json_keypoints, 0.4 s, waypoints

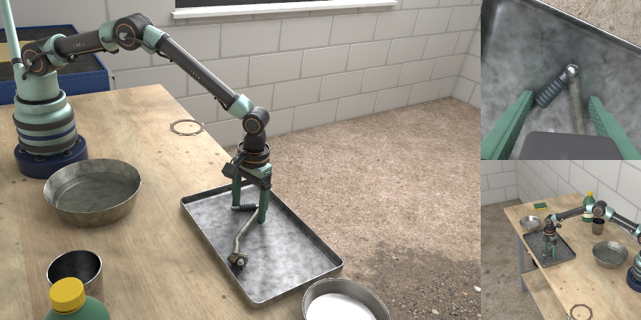R 361 -421 18, 1 -1 -100, 31 -95 1, 67. Camera -48 -1026 619, 45 72 -54, 87 -49 7
{"arm": {"points": [360.4, -420.1, 138.5, 347.6, -379.8, 18.0, 375.0, -462.5, 18.9]}}

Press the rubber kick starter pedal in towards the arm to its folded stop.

{"arm": {"points": [351.6, -434.4, 138.3, 340.6, -399.7, 17.9, 364.2, -470.9, 18.7]}}
